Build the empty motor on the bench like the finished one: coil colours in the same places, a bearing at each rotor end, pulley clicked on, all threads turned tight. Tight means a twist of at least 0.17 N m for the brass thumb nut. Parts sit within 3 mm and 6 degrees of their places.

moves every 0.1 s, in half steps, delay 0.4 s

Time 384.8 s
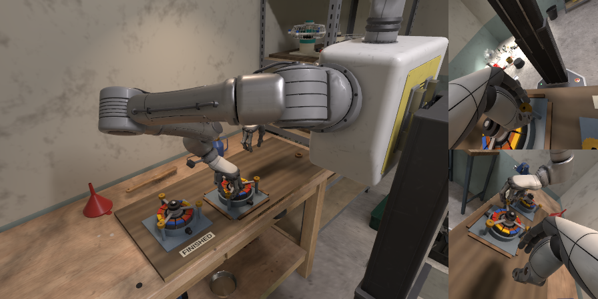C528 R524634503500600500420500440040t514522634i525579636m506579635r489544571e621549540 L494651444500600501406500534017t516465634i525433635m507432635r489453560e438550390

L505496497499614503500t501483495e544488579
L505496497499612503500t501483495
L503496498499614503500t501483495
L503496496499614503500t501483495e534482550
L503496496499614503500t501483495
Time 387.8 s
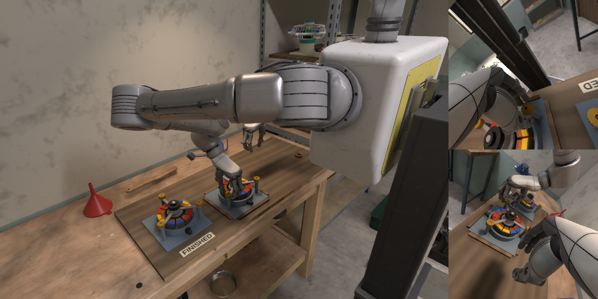C528 R524634503500600500420500440040t514522634i525579636m506579635r489544571e621549540 L494650444499600500411499546028t515471634i525428636m507427635r489456570e441551399

L505498497503416498500e497550396
L507498496503416498500e511600368
L506500494504414500500e532626363
L504500495505406502500
L503500498504396503500
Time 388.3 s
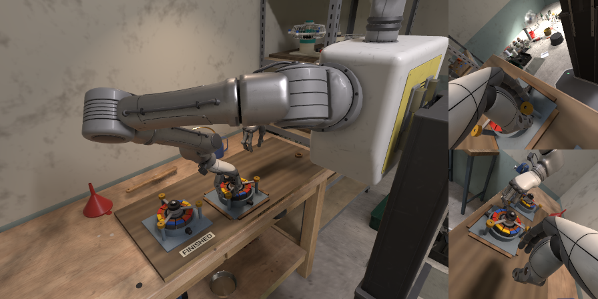C528 R524634503500600500420500440040t514522634i525579636m506579635r489544571e621549540 L494651444499600499409498459028t515471634i525428636m507427635r489456571e435548378

L503498501504392503500
L501498502504392503500e606652448
L503498501504392503500
L502500499502392503500
L502498499500392504500
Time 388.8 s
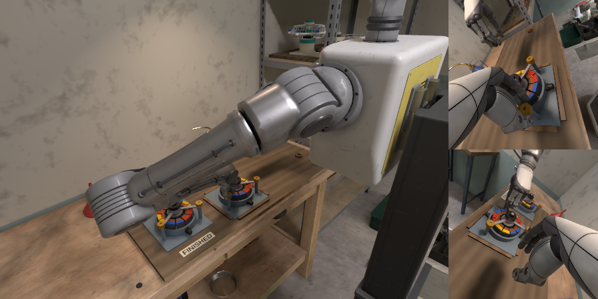C528 R524634503500600500420500440040t514522634i525579636m506579635r489544571e621549540 L494651444501600498472499404028t515471634i525428636m507427635r489456571e445579346

L503498498500404504500e606598555
L505496497500444504500
hold
hold
hold
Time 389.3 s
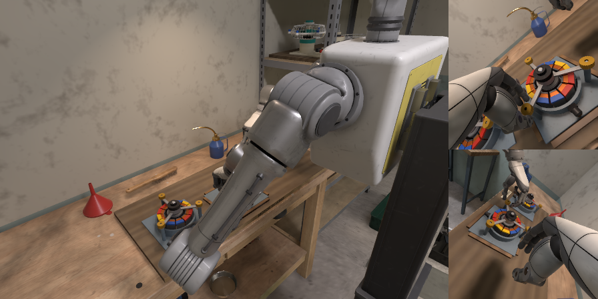C528 R524634503500600500420500440040t514522634i525579636m506579635r489544571e621549540 L494651444502600500564499423028t515471634i525428636m507427635r489456571e474615342

L502500499500506500500t500497500i500503500m500503500
L502500499500512500500t501495500i500506500m500505500
L502498499500518500500t501495500m500505500
L499498498500526500500t500498500i500506500m500505500
L500498500500556500500t500497499i500502499m500502499
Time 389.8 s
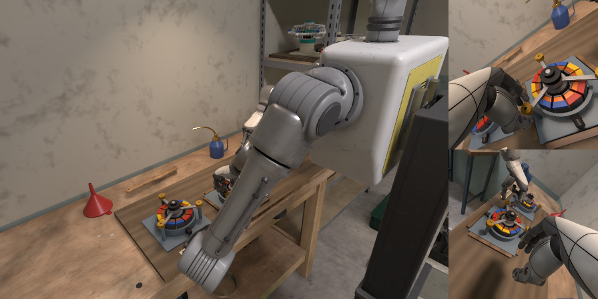C528 R524634503500600500420500440040t514522634i525579636m506579635r489544571e621549540 L494651444500600500575500433027t515471634i525428636m507427635r489456571e482622347

L501500497500588500500t501490497i500504498m500504498r500500498e399406462
L501498497502604499500t502482495i499506498m499506497r500500497
L498498497502606499500t502482494i499506498m499507497r500500497
L499498498501606497500t502482495i499507498m500508497r500500497
L500498500501606497500t501483495m500508497r500500497e399352554
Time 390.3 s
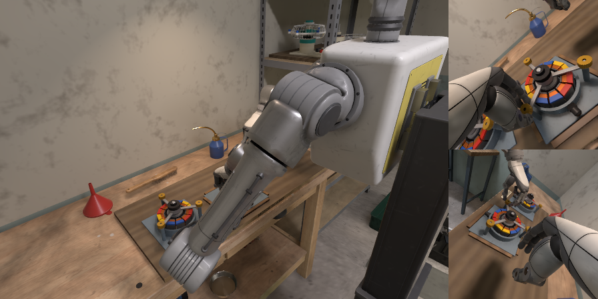C528 R524634503500600500420500440040t514522634i525579636m506579635r489544571e621549540 L494651444499600499548500412020t515469634i525434635m507432636r489456571e474615343

L500496500501604497500t501484495r500500497
L498496501498600497500t501483495r500499497
L498496501499594498500t501483495r500499497e448358637
L498496501499590498500t501483495r500499497e472382639
L498498501498592501500t501483495r500499497
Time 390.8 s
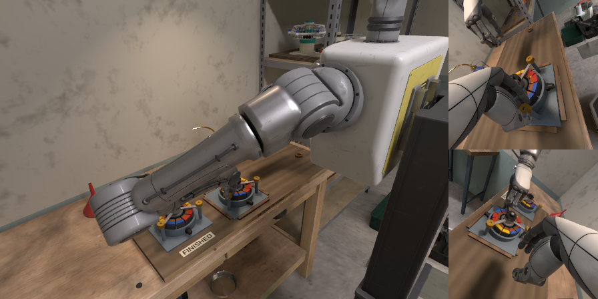C528 R524634503500600500420500440040t514522634i525579636m506579635r489544571e621549540 L495651443498600500454499411017t516467634i526435635m507433635r489456566e447582344

L501496502498600501500t501484495
L503496501497606499500t501485495r500499498
L503496501496606497500t501485495
L503496501497606499500t501485495e528512601
L504496500498608501500t501485495
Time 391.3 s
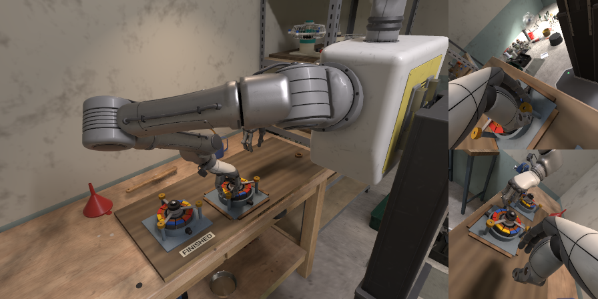C528 R524634503500600500420500440040t514522634i525579636m506579635r489544571e621549540 L494651443498600501403499477016t516465634i526434635m507432635r489455561e435551375

L504496500499608503500t501485495e538500602
L504496500499606503500t501484495
L503496498497606504500t501484495
L503496498499608503500t501484495e543496577
L503496498499608503500t501484495
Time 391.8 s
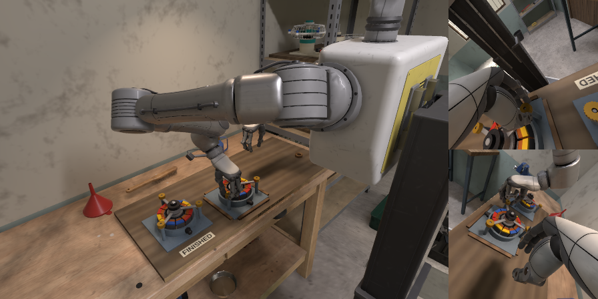C528 R524634503500600500420500440040t514522634i525579636m506579635r489544571e621549540 L494651444501600501427500568017t516466634i526434635m506433635r489454560e441552398

L503496498499606503500t501484495
L503496496499606503500t501484495i498508497e534482552
L503496496499608503500t501484495
L503496496499608503500t501484495
L501496497500606500500t500484495
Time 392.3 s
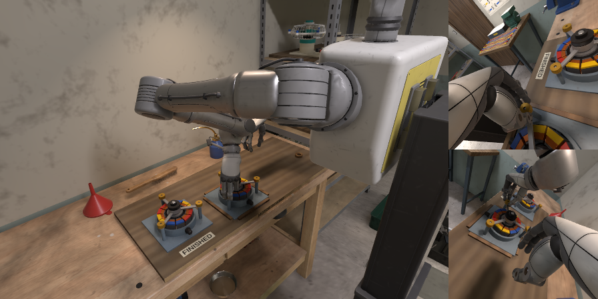C528 R524634503500600500420500440040t514522634i525579636m506579635r489544571e621548540 L494651444500600501515499599017t516466634i526434635m506433635r489454560e450551418

L502496495500582500500t500484495
L502496495501542502500t500484495
Lt500484495
Lt500484495
Lt500484495
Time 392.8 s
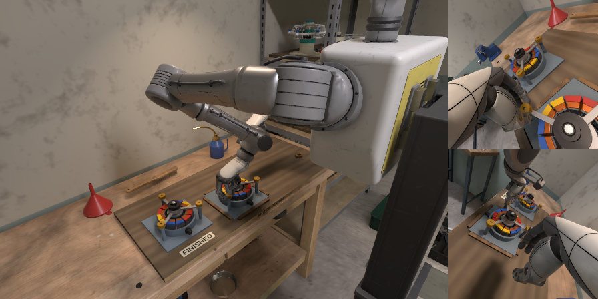C528 R525634503500600500420500440040t514522634i525579636m506579635r489544571e621549540 L494651444501600500589500545017t516466634i526434635m506433635r489454560e457547428

L500496496500496500500t500492498i499504499m500504499
L501496497500486500500t500501500i500501500m500501500
L501496497500460500500i500499500m500499500
L500498496502426499500
L501498497502402499500t500500499i500499500m500499500
L499498498500394500500i500499500m500499500
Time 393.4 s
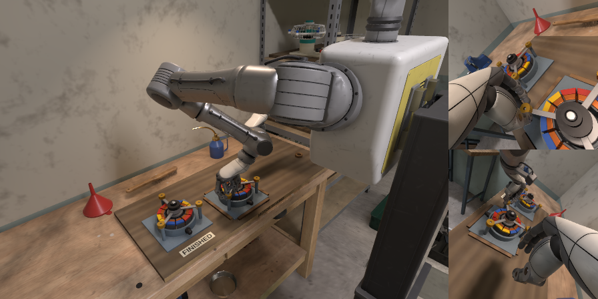C528 R524634503500600500420500440040t514522634i525579636m506579635r489544571e621549540 L494651444500600500593500537017t516466634i526434635m506433635r489454560e458546429

L499498498500394500500t500503500i500497500m500497500
L501500497499394498500
L501500497499392498500i500498500r500501501
L498498497500392500500i500499500m500499500r500502505e464510440
L498498497502394499500i500499500r500501506
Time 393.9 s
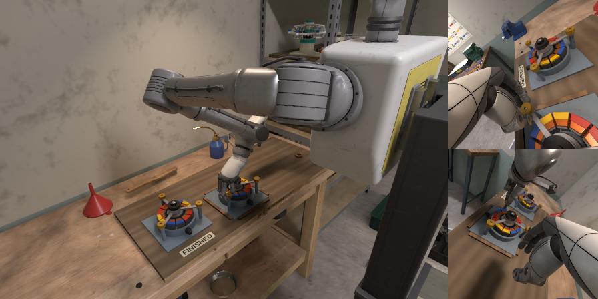C528 R524634503500600500420500440040t514522634i525579636m506579635r489544571e621549540 L494651444500600501549500587021t515469633i526431635m507431636r489454560e454549424

L499498498502394499500r500501506
L499500498502394499500r500501506e465504416
L498500497502392499500r500501505
L501500497502392499500e470498405
L501500497502394499500e475490409
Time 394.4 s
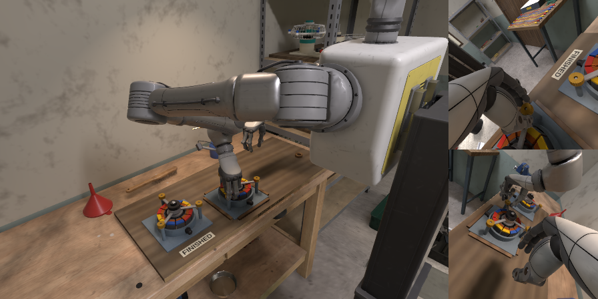C528 R524634503500600500420500440040t514522634i525579636m506579635r489544571e621549540 L494651444499600500454500589027t515471634i526429635m507428636r489456564e445552409

L498500497503398498500
L498500497504402500500
L503500496503406501500e494528403
L507498496503410498500e508574383
L507498496503410498500e527610371
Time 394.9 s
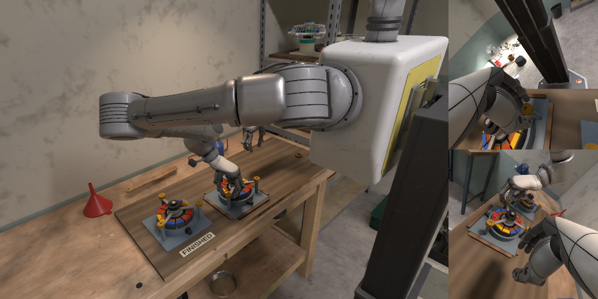C528 R524634503500600500420500440040t514522634i525579636m506579635r489544571e621549540 L494651444499600499401499510027t515471634i526428635m507428636r489457571e437552386

L505498497504406500500
L503500498504398503500
L503498498504392503500
L502498499504392503500
L503498501505392504500
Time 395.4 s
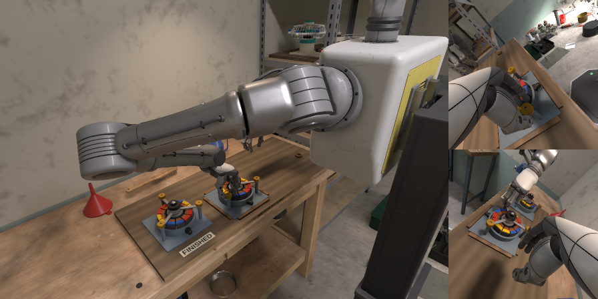C528 R524634503500600500420500440040t514522634i525579636m506579635r489544571e621549540 L494651444500600498428499431027t515471634i526428635m507428636r489457571e437563359

L503498501503392505500
L503498501502392503500e614624537
L503498501500394504500
L504498500500426504500
L506496499499470503500
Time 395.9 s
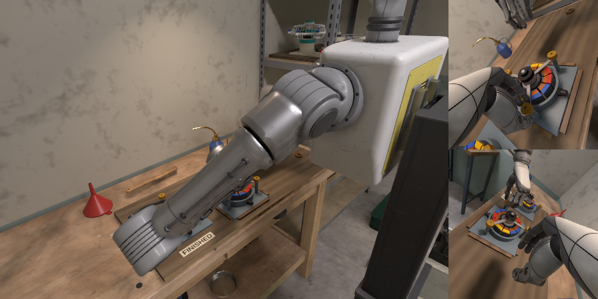C528 R524634503500600500420500440040t514522634i525579636m506579635r489544571e621549540 L494651444501600499516499401027t515471634i526428635m507428636r489457571e460600339

L503498496499494503500
hold
L501498497i500501500m500502500
L502496499500506500500t501497501i500505500m500505500
L501496497500512500500t501496501m500506500
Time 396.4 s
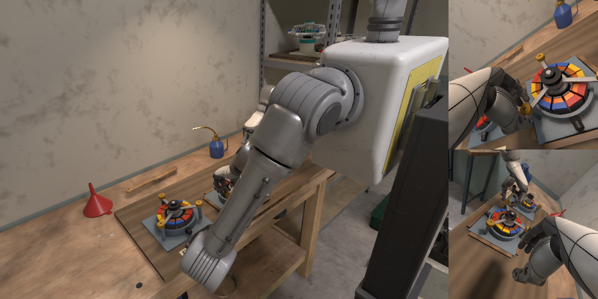C528 R524634503500600500420500440040t514522634i525579636m506579635r489544571e621549540 L494651444501600500577500437027t515471634i526428635m507428636r489457571e483623347

L499498498500516500500t501495500i500505500m500506500e475480491
L501498497500522500500t501494500i500504500
L501498497500550500500t501494498i499502499m500502498
L501500497500584500500t501488496i499505498m500505497r500500498e406414458
L501500497502602499500t502482494i498508497m500508496r500500497
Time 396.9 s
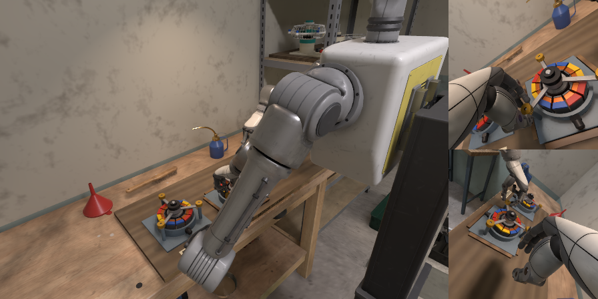C528 R524634503500600500420500440040t514522634i525579636m506579635r489544571e621549540 L494650444500600500575500434021t515469635i526432635m507432636r489457571e482622347

L499498498502606499500t501483495r500500497
L499496498501606497500t501483495r500500497
L502498499499608498500t501483495r500500497e397354546
L502498499501606497500t501484495r500500497
L502496499500602496500t501483495r500499497
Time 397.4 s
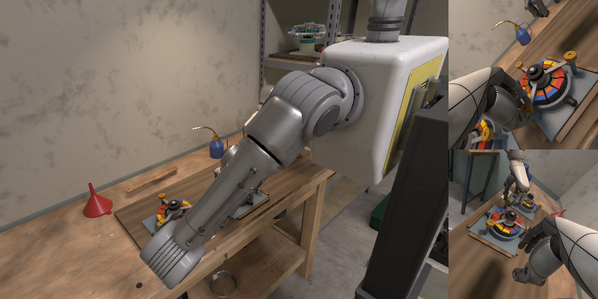C528 R524634503500600500420500440040t514522634i525579636m506579635r489544571e621549540 L494651444499600499528500404017t516467634i526434635m507434635r489456569e464605340

L502496499498596497500t501483495r500499497
L499498498499592498500t501483495r500499497e463366644
L499498498498590501500t501484495
L500496500498596501500t501484495r500499498
L502496499497602499500t500485495i499509497m500509496
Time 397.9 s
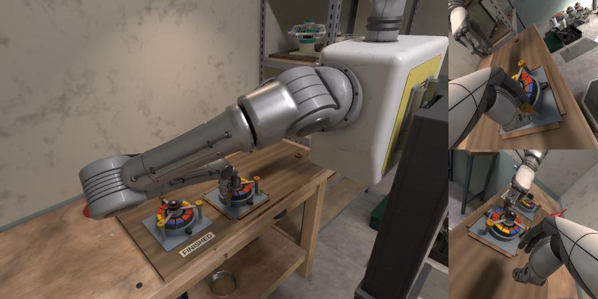C528 R524634503500600500420500440040t514522634i525579636m506579635r489544571e621549540 L494651444499600500436500423017t516467634i525434635m507434635r489456564e439569353

L502496499497606499500t500485495r500498499
L503496498497606499500t500485495e527516597
L503496498497608502500t500485495
L503496496497608502500t500484495e536504599
L503496496498606501500t500484495
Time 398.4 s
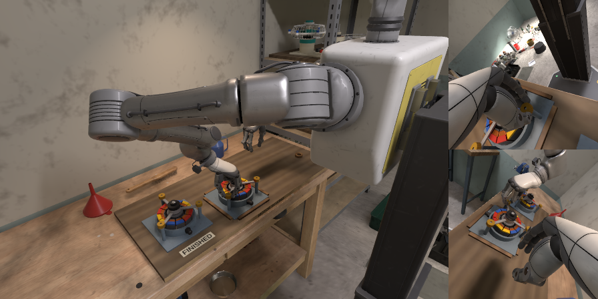C528 R525634503500600500420500440040t514522634i525579636m506579635r489544571e621549540 L494651444499600501400499499017t516466634i526433635m507433635r489454561e436550383

L501496497499606503500t500484495m499508497e542496589
L501496497499606503500t500484495
L501496497499606503500t500484495e539486570
L501496497499606503500t500484495
L498496497499606503500t500484495
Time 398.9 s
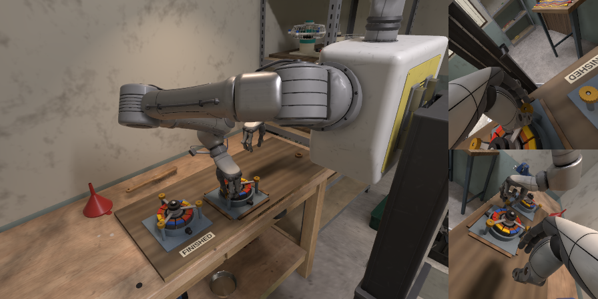C528 R524634503500600500420500440040t514522634i525579636m506579635r489544571e621548540 L494651444501600501444500583017t516466634i526434635m507434635r489453560e444552406

L498498497501606502500t500484495
L498500497501606502500t500484495e524482535
L498498497501604502500t500484495
L499498498500592500500t500483495m501505498
L501500497500554500500t500483495m501506498
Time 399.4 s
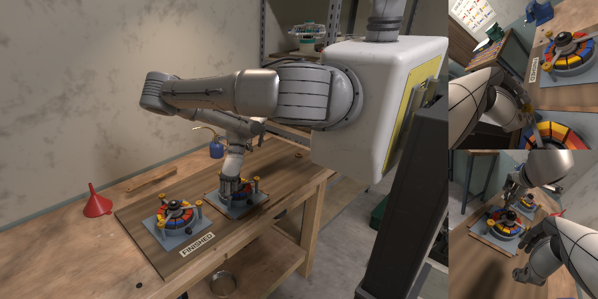C528 R525634503500600500420500440040t514522634i525579636m506579635r489544571e621549540 L494650444500600500537500593016t516466634i526433635m506435635r489453560e453549423

Lt500484495m501505498
Lt499484495i498510497
Lt499484495
L498500501502496499500t500490497i499507498m500503499
L497500502502488499500t500498500i500502500m500501500
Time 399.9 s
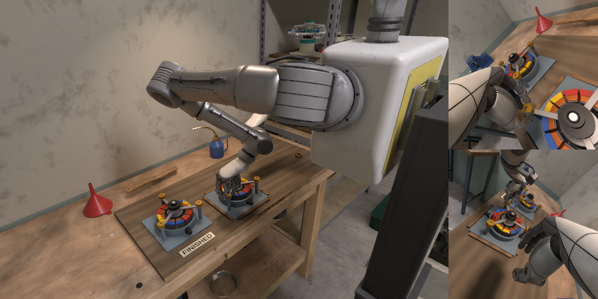C528 R524634503500600500420500440040t514522634i525579636m506579635r489544571e621549540 L494650443500600500593500536015t516466634i526433635m506436635r489453560e458545429

L497500502503468501500t500501500i500499500m500499500
L498500501501432502500
L498500501500402500500t500500499i500498500m500499500
L499502498502388499500m500499500
L501500497502386499500t500502500i500496500m500497500
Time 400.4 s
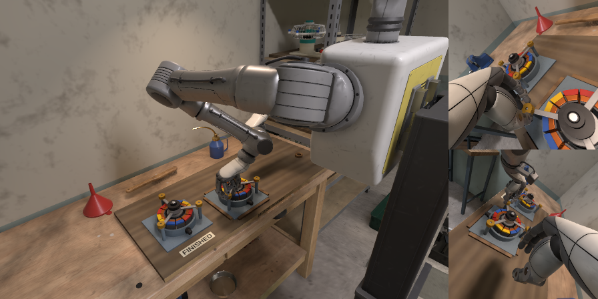C528 R524634503500600500420500440040t514522634i525579636m506579635r489544571e621549540 L494650443500600500591500540017t516467634i527432636m506436635r489453560e458545429

L503500496501386497500t499503500m500497499
L503498496501386497500
L501498497502386499500t500501500m500497500r500501502e463510438
L501498497500386500500r500503506
L501500497501386497500i499500500m501498500r500503507
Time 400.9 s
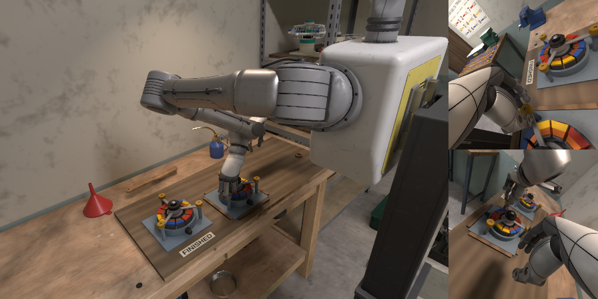C528 R524634503500600500420500440040t514522634i525579636m506579635r489544571e621549540 L494650444499600500526500596024t515470634i527429635m506431635r489453560e453549423

L501500497501384497500m501499500r500502507e461506409
L500498496501384497500r500501505
L501498497501384497500e468496401
L499498498502386499500r500500502
L499498498502400499500e480490415
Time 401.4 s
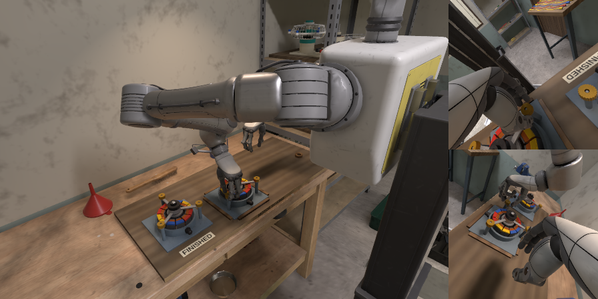C528 R524634503500600500420500440040t514522634i525579636m506579635r489544571e621549540 L494651444499600500432499573028t515472634i526427635m506428635r489456567e444552406

L503500496503440496500
L503502498
L503502501501494497500
hold
hold
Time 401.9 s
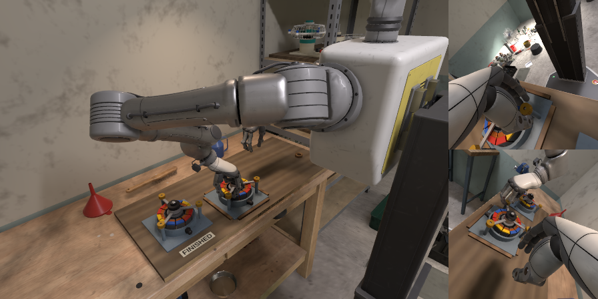C528 R524634503500600500420500440040t514522634i525579636m506579635r489544571e621549540 L494651443498600499401498488028t515472634i525427635m507428635r489457571e436550382

hold
hold
L503498496
L504500495
hold
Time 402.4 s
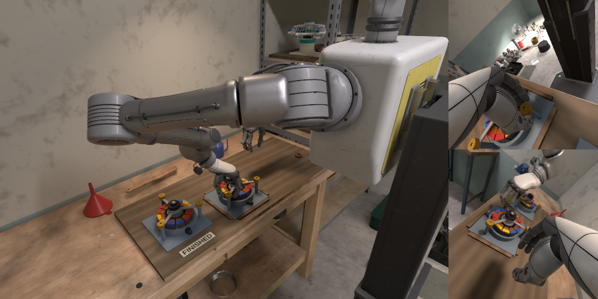C528 R524634503500600500420500440040t514522634i525579636m506579635r489544571e621549540 L494651444500600500401500484028t515472634i525427635m507428635r489457571e436550379

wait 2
Lt500497500i500503500m500503500
Lt501496500i500505500m500504500
Li500505500m500504500
Lt501496500i500505500m500504500
Lt500501500i500505500m500499500
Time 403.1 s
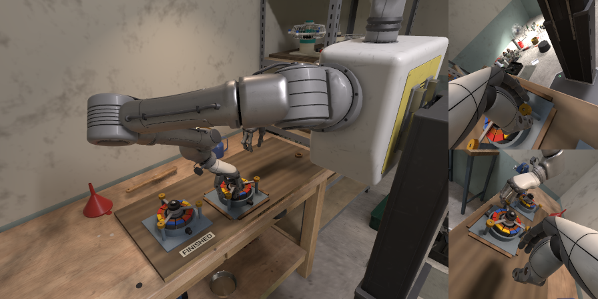C528 R524634503500600500420500440040t514522634i525579636m506579635r489544571e621549540 L494652443500600500401500483028t515472634i525427635m507428635r489457571e436551379

Li500505500m500499500
Lt500499500i500501500m500501500
Lt501487497i499505498m500506498r500500499
Lt502481495i498508497m499509497r500500497
Lt502481494i498509496m499509496
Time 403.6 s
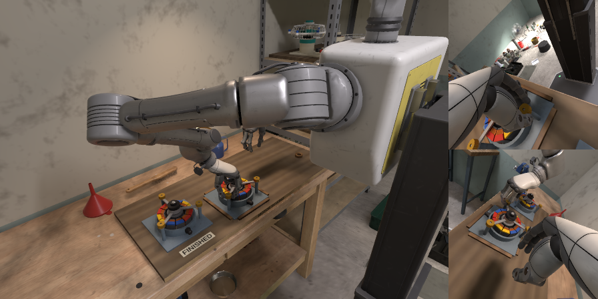C528 R524634503500600500420500440040t514522634i525579636m506579635r489544571e621549540 L494651443500600500401500483020t515469634i526434636m507431635r489457571e436551379

L502498499500508500500t502478493i498510496m499511496r500500497
L500496500501522502500t502475491i498512495m500513495r500500497e505500525
L501496502501542502500t502475491r500500497
L501496502500560500500t502472489i498514495m500515493r500500497
L501496502500572500500t503469486i497515494m499516492r500499497e516510566
L502496503500576500500t503466484i497516493m499518491r500499497
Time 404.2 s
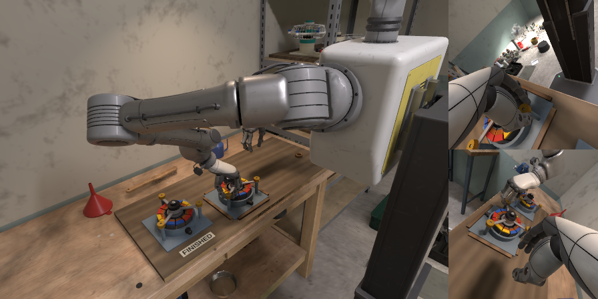C528 R524634503500600500420500440040t514522634i525579636m506579635r489544571e621549540 L494652443500600500401500486016t516466634i525437635m506432635r489457568e436551379

L505496504498574501500t503467485i497513494r500499497
L507496505498566501500t502468486m500520491r500499498e524500572
L508496507501548502500t502469486i498509496m500521490e519496556
L511494508501524502500t503469485i498508496m500519491r500498499e511502528
Lt503469485e507502517
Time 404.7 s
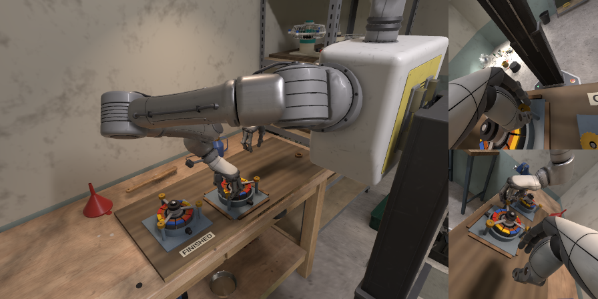C528 R524634503500600500420500440040t514522634i525579636m506579635r489544571e621549540 L493652443500600501407500538012t516464633i525440634m505432635r489456563e438552392

L512496505t503469485
Lt503469486i498509496
Lt501484494i499505498m500510496
Lt500501500i501500500m500501500
Li500499500m501500500
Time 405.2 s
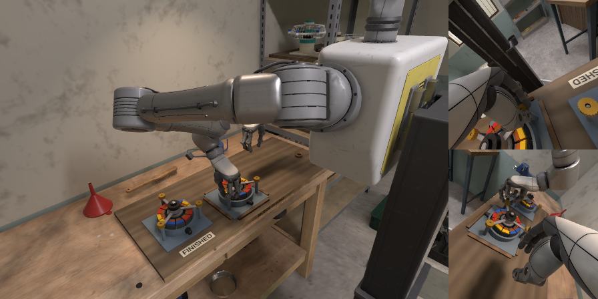C528 R524634503500600500420500440040t514522634i525579636m506579635r489544571e621549540 L493652443500600500425500567009t517463633i525444632m506431635r489453560e441552401

Lm500499500
L509496504500502500500t500499500i499500500m500499500
Li499500500m500499500
Lt500503500i500495500m500495500r500500501
Lt499508500i501486501m500492500r500502505
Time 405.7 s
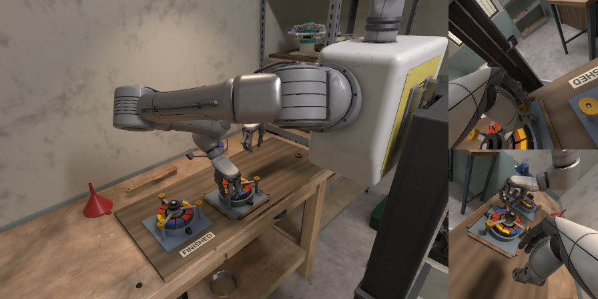C528 R524634503500600500420500440040t514522634i525579636m506579635r489544571e621549540 L493652443500600500426500567014t516466633i526442633m505430636r489453560e442552401

Lt498513500i501480501m501491499r500501506
Li499483501m501496499r500501506
Lt499504500i499493501r500501505
Li500500501m500501500r500502504
L500492496t500498501i500503501r500501503
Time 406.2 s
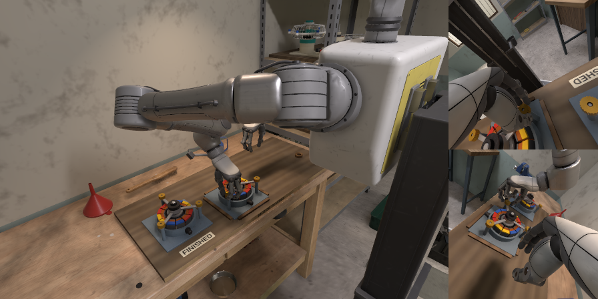C528 R524634503500600500420500440040t514522634i525579636m506579635r489544571e621549540 L494651443500600500426500567024t515470634i526434634m506424636r489454562e442552402

L501476497
L498464492500486500500t500499500r500500501
L490458485500460500500
L482460476500444500500
L476464470502438499500e475468413
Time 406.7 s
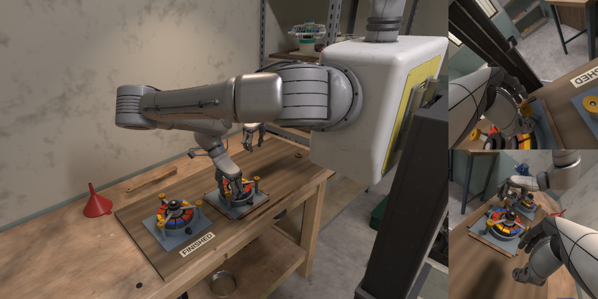C528 R524634503500600500420500440040t514522634i525579636m506579635r489544571e621549540 L494651443500600500426500567041t514478634i526421635m506421635r489456570e442551402

L474470466502438499500e479468409
L474472466500438500500e485468410
L474474466500438500500e488468408
L474474466500438500500e495470409
L473476464502440499500e501472408
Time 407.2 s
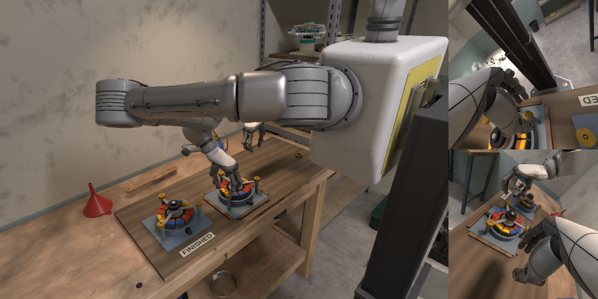C528 R524634503500600500420500440040t514522634i525579636m506579635r489544571e621549540 L491641440499600500407499537040t514477634i525422636m506421635r489456571e436544387

L474482462501440497500e506472412
L477490467500448500500
L482500476500460500500
L492506486500474500500
L497502495500488500500
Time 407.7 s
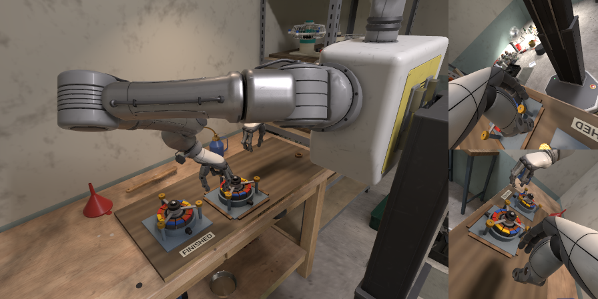C528 R524634503500600500420500440040t514522634i525579636m506579635r489544571e621549540 L483634431499600500402499480040t514477634i525422636m506421635r489456571e434534361

hold
hold
hold
hold
hold
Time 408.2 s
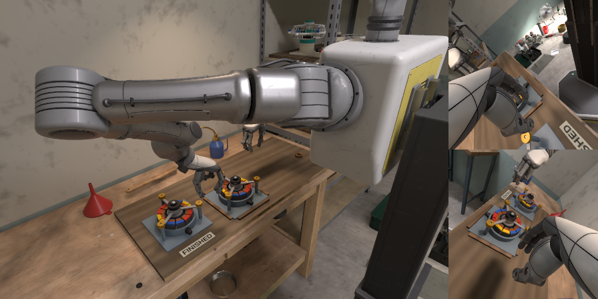C528 R524634503500600500420500440040t514522634i525579636m506579635r489544571e621549540 L479634425500600499413500450040t514477634i525422636m506421635r489456571e436531348

hold
hold
hold
hold
hold
